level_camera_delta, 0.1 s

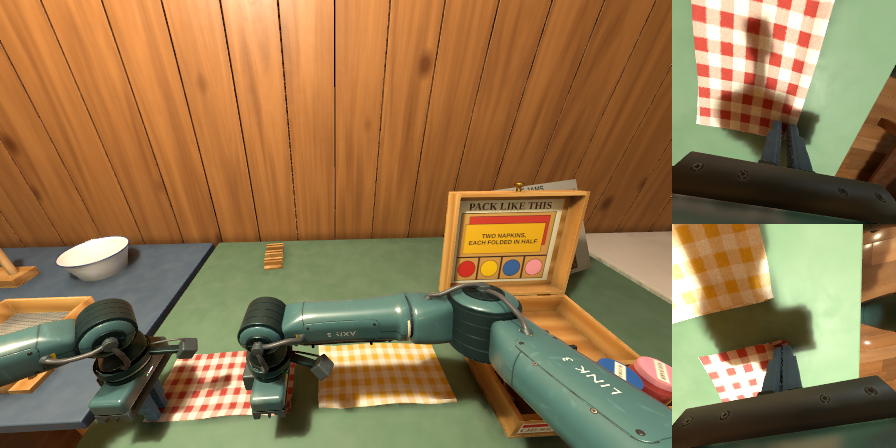R -102 499 242, 0 100 -1, 6 -1 -100, 1. L -324 497 236, -1 100 -1, 5 -1 -100, 9. Base. Camera 513, 0 46 89, 100 0 0

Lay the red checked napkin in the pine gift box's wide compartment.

R500502501500500500502 L500491500500500500519 B500500500
